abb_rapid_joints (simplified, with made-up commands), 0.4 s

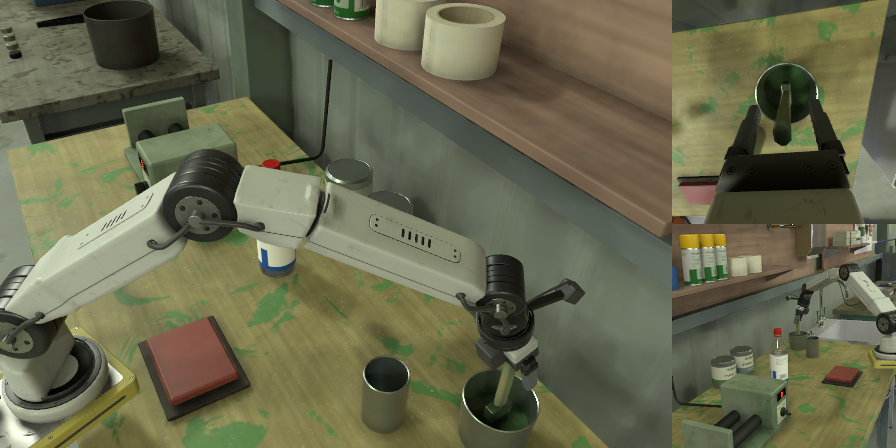R joints 54 48 66 14 50 -41, 516 -488 162, 32 -11 -94, -34 -94 0, 56. Camera -42 -631 799, 61 51 -61, 64 -77 1
MoveAbsJ [53.5,47.9,65.7,14.3,50.5,-41.2], v10, fine, tool0;
g_MoveTo 56.3;

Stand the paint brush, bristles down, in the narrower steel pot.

MoveAbsJ [53.5,48.0,65.7,14.3,50.4,-41.1], v10, fine, tool0;
g_MoveTo 16.3;
